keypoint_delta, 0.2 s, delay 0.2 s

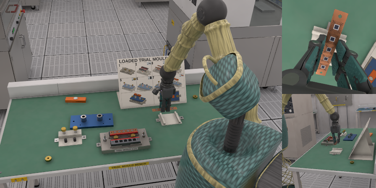R 165 1029 1401, 0 100 1, -19 -1 98, 24. Base. Camera 1122, 2 56 83, 100 -3 0

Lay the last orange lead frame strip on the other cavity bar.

R437485430499500505501501495 B500500500
